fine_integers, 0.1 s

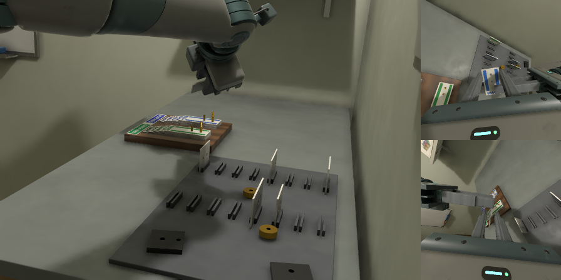R 585 -283 179, 21 83 -51, 24 -55 -80, 22. L 624 -266 190, 24 -55 -80, -20 -84 51, 50. Base. Camera 292 -1109 338, 33 89 -30, 94 -33 6
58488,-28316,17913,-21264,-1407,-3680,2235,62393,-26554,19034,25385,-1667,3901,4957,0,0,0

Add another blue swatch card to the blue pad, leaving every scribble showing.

58282,-29226,18484,-21251,-1397,-3663,2235,62735,-25493,18533,25660,-2044,3696,4358,-6,-15,-2
